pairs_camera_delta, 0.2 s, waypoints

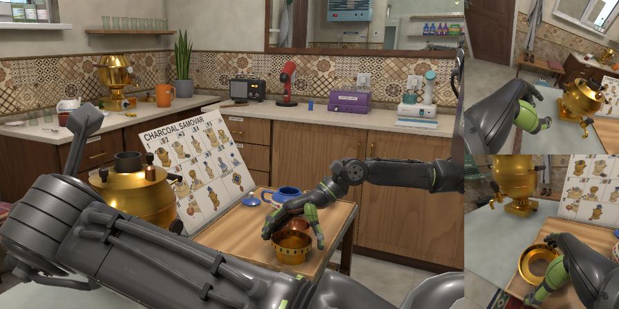R 140 205 964, -24 93 -29, -91 -11 39, 96, tips 15 -21 118, 21 113 120, 4 114 121, -12 114 118, -27 108 100. L -200 98 531, 19 33 93, 97 7 -22, 24, tips 15 -20 124, 15 -74 125, 7 -44 74, -10 -40 66, -22 -39 59. Base. Camera 1279, 0 -96 -28

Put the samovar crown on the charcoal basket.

R: position x=+0 y=+1 z=+0 rotation rx=+0.1 ry=+0.0 rz=+0.0 thumb thumb_x=+0 thumb_y=+2 thumb_z=+1 index index_x=+0 index_y=-2 index_z=+1 middle middle_x=+0 middle_y=-1 middle_z=+0 ring ring_x=+0 ring_y=+0 ring_z=-1 little little_x=-1 little_y=+3 little_z=-2 | L: position x=+0 y=+0 z=+0 rotation rx=-0.2 ry=-0.3 rz=-0.1 grip=+1 thumb thumb_x=+0 thumb_y=+1 thumb_z=+0 index index_x=+0 index_y=+0 index_z=+0 middle middle_x=+0 middle_y=+0 middle_z=+0 ring ring_x=+0 ring_y=+0 ring_z=+0 little little_x=+0 little_y=+0 little_z=+0 | base forward=+0 left=+0 turn_left=+0.0
